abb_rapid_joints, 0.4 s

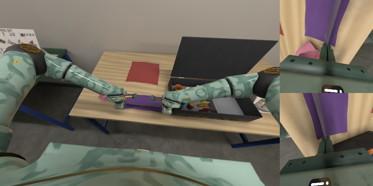R joints 86 28 -122 110 -152 73 -8, 415 -124 43, 29 -1 -96, 96 -2 29, 2. L joints 93 27 -131 111 -148 63 -5, 422 140 44, 29 -1 -96, -96 2 -29, 2. Torso joints 379. Base. Head 5 55. Camera 124 6 605, 57 5 -82, 9 -100 0
T_ROB_R: MoveAbsJ [85.8,27.8,-122.3,110.3,-152.5,73.1,-8.3], vmax, fine, tool0;
T_ROB_R: g_MoveTo 1.8;
T_ROB_L: MoveAbsJ [92.5,27.2,-130.7,110.6,-148.2,63.4,-4.8], vmax, fine, tool0;
T_ROB_L: g_MoveTo 1.8;
Set_torso [379.5];
Set_base [0.0,0.0,0.0];
Set_head [4.9,55.0];

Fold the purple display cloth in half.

T_ROB_R: MoveAbsJ [83.5,27.1,-123.5,110.0,-156.8,73.5,-5.7], vmax, fine, tool0;
T_ROB_R: g_MoveTo 0.0;
T_ROB_L: MoveAbsJ [90.0,26.7,-131.3,110.4,-152.8,64.1,-2.1], vmax, fine, tool0;
T_ROB_L: g_MoveTo 0.0;
Set_base [0.0,0.1,0.0];
Set_head [4.8,55.0];
